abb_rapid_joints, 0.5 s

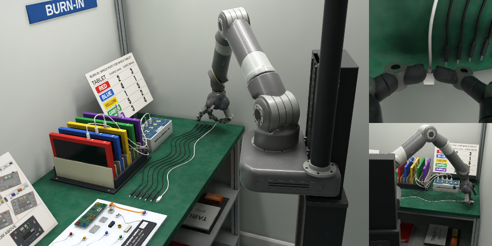R joints 61 49 -7 92 -4 26 -52, 315 -626 49, 5 -29 -95, 93 -35 16, 8, tips 0 -18 158, 30 99 174, 0 14 160, -30 101 174. Torso joints 784. Base. Camera 108 1139 854, 19 -89 -41, -98 -18 -6
MoveAbsJ [61.1,49.0,-7.0,92.3,-4.3,25.5,-51.6], vmax, fine, tool0;
g_MoveTo 8.2;
Set_thumb [0.0,-17.5,158.3];
Set_index [30.3,98.5,174.5];
Set_middle [0.0,14.0,160.0];
Set_ring [-30.3,100.8,173.6];
Set_torso [784.1];
Set_base [0.0,0.0,0.0];

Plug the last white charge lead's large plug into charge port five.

MoveAbsJ [55.6,33.0,-14.0,102.2,-5.6,24.9,-45.3], vmax, fine, tool0;
g_MoveTo 0.0;
Set_thumb [0.0,-3.1,149.8];
Set_index [30.3,94.8,176.5];
Set_middle [0.0,-7.5,147.5];
Set_ring [-30.3,94.4,176.0];
Set_base [0.1,0.0,0.0];
